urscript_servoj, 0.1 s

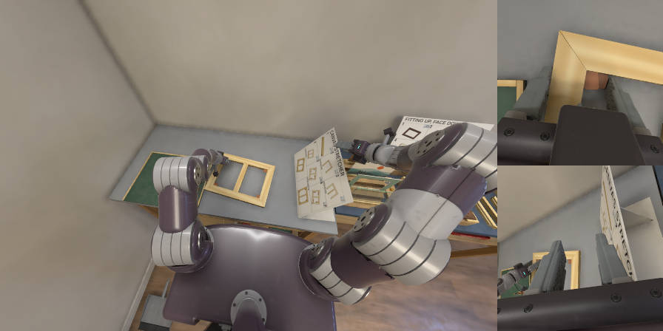R joints 35 15 32 95 -98 -46 -90, 525 -316 347, 69 39 -62, 4 -87 -50, 40. L joints 12 58 71 13 51 13 -67, 601 262 21, 52 -6 -85, -14 -99 -1, 70. Torso joints 880. Base. Camera 14 10 884, 55 8 -83, 15 -99 0
servoj([0.6028, 0.2675, 0.5589, 1.6533, -1.7183, -0.7970, -1.5761]) # right
rq_move(147) # right
servoj([0.2053, 1.0076, 1.2361, 0.2261, 0.8839, 0.2211, -1.1705]) # left
rq_move(65) # left
set_torso([0.880])
set_base([0.000, 0.000, 0.0000])

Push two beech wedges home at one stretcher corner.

servoj([0.2048, 1.0071, 1.2356, 0.2275, 0.8833, 0.2206, -1.1695]) # left
set_base([0.000, 0.000, 0.0001])
